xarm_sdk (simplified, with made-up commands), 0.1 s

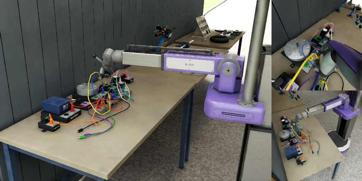R 846 -120 161, 40 16 -90, 2 -99 -17, 0, tips 15 37 104, 19 60 104, 7 33 70, -8 29 64, -17 31 57. Base. Camera 87 1556 805, 27 -89 -37, -95 -30 1
arm.set_servo_cartesian([846.3, -119.5, 160.9, -169.6, -23.2, -2.8])
arm.set_gripper_position(0)
arm.move_thumb(15.0, 37.0, 104.0)
arm.move_index(19.0, 59.8, 104.3)
arm.move_middle(6.9, 32.6, 69.9)
arm.move_ring(-7.7, 29.2, 64.1)
arm.move_little(-17.2, 30.9, 56.6)
base.move(0.0, 0.0, 0.0)

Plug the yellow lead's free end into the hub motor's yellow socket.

arm.set_servo_cartesian([864.0, -138.0, 153.2, -171.1, -28.0, -16.2])
arm.move_thumb(19.9, 58.0, 86.0)
arm.move_index(22.6, 41.7, 92.4)
arm.move_middle(6.8, 32.6, 69.7)
arm.move_ring(-7.8, 29.3, 63.0)
arm.move_little(-16.7, 30.9, 57.1)
